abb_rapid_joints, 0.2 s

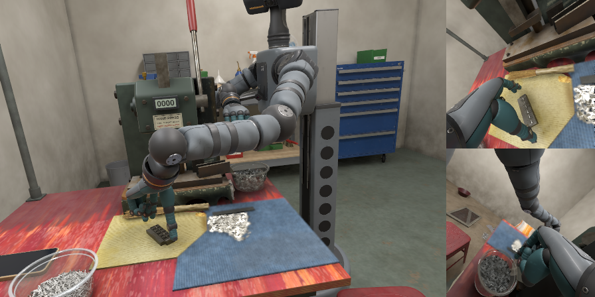R joints 61 14 -82 127 46 -49 23, 225 189 138, 0 42 -91, 0 91 42, 0, tips 21 44 80, 18 45 124, 6 43 74, -10 40 66, -22 38 60. L joints 46 53 -20 46 87 -88 -82, 469 418 35, 1 0 -100, -53 85 0, 96, tips 15 10 124, 24 -104 125, 6 -104 125, -10 -40 66, -22 -39 59. Torso joints 541. Camera 392 971 344, -12 -96 -27, -99 15 -7
T_ROB_R: MoveAbsJ [60.9,13.6,-81.5,127.0,46.3,-48.6,22.6], vmax, fine, tool0;
T_ROB_R: g_MoveTo 0.0;
T_ROB_R: Set_thumb [20.5,43.7,80.3];
T_ROB_R: Set_index [17.7,45.3,123.6];
T_ROB_R: Set_middle [6.0,43.5,74.2];
T_ROB_R: Set_ring [-9.9,40.2,66.2];
T_ROB_R: Set_little [-22.4,38.5,60.2];
T_ROB_L: MoveAbsJ [46.3,52.9,-20.2,46.4,86.8,-87.6,-81.6], vmax, fine, tool0;
T_ROB_L: g_MoveTo 96.0;
T_ROB_L: Set_thumb [14.7,9.5,123.8];
T_ROB_L: Set_index [23.5,-103.7,125.0];
T_ROB_L: Set_middle [6.1,-103.9,125.1];
T_ROB_L: Set_ring [-9.7,-40.1,65.6];
T_ROB_L: Set_little [-21.6,-39.2,59.4];
Set_torso [540.5];

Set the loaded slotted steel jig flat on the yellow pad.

T_ROB_R: MoveAbsJ [60.9,13.6,-81.5,127.0,46.2,-48.7,22.7], vmax, fine, tool0;
T_ROB_R: Set_thumb [20.5,44.2,80.2];
T_ROB_R: Set_index [17.4,47.4,124.1];
T_ROB_R: Set_middle [6.0,43.5,74.1];
T_ROB_R: Set_ring [-9.9,40.2,66.1];
T_ROB_R: Set_little [-22.9,38.6,61.0];
T_ROB_L: MoveAbsJ [41.5,58.2,-16.6,57.7,89.3,-87.7,-76.1], vmax, fine, tool0;
T_ROB_L: Set_thumb [14.7,9.8,124.1];
T_ROB_L: Set_index [23.4,-103.7,125.2];
T_ROB_L: Set_middle [6.2,-104.4,125.2];
T_ROB_L: Set_ring [-9.7,-40.2,65.7];
T_ROB_L: Set_little [-21.4,-39.2,59.3];
